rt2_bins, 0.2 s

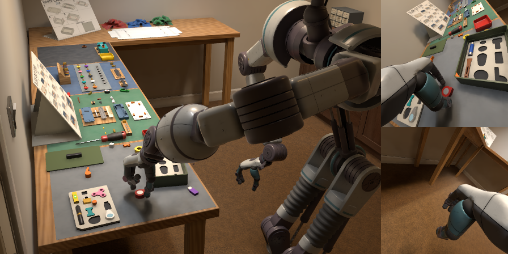R 74 -415 515, 0 -1 -100, 50 -86 1, 60, tips 21 18 153, 30 98 155, 6 98 154. L 658 13 880, 1 1 -100, -59 81 1, 25, tips 21 -26 153, 22 -90 154, 9 -54 93. Base. Camera 806 1131 1676, -24 -86 -45, -97 26 2

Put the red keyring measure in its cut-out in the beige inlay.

0 128 128 128 128 128 128 126 128 128 128 128 128 128 128 128 128 129 128 122 128 128 128 201 128 128 128 128 128 128 128 128 128 128 128 128
